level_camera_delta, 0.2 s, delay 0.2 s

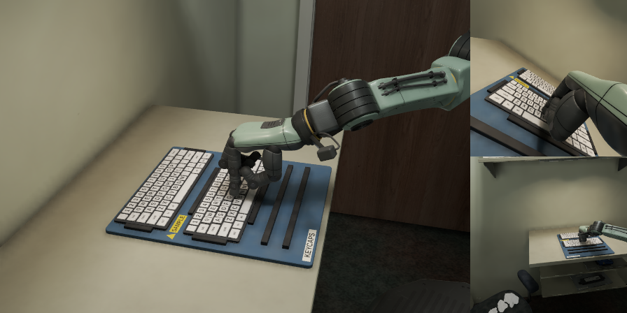R 4 500 804, -34 94 3, -91 -33 25, 0, tips 27 52 97, 24 56 148, 8 52 90, -13 48 80. Base. Camera 537, 0 47 88, 100 0 0

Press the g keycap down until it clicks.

R497518498500500500500t500501500i500502501m500501500r500500500 B500500500
